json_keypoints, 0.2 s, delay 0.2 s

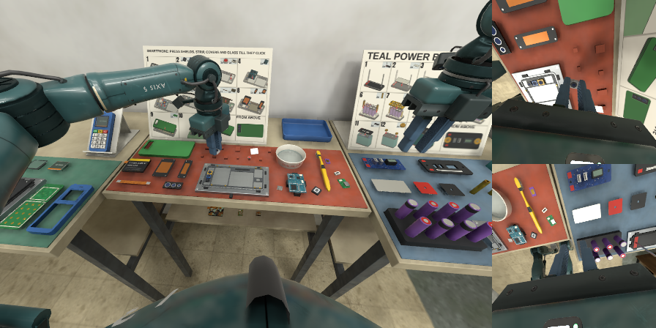R 434 -308 163, -1 1 -100, 0 -100 -1, 24. L 533 131 50, 1 -1 -100, 91 -42 1, 15. Base. Camera 112 7 385, 73 6 -68, 8 -100 0
{"right": {"points": [435.0, -308.4, 282.7, 434.3, -285.8, 162.8, 434.1, -329.4, 162.6]}, "left": {"points": [532.1, 131.4, 170.3, 548.9, 123.3, 50.4, 516.8, 138.2, 50.1]}, "base": [0.0, 0.0, 0.000]}

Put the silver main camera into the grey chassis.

{"right": {"points": [435.1, -308.7, 282.6, 434.4, -286.1, 162.8, 434.2, -329.8, 162.5]}, "left": {"points": [506.9, 134.2, 170.3, 515.5, 119.3, 50.3, 498.0, 147.8, 50.2]}, "base": [0.0, -0.1, 0.000]}
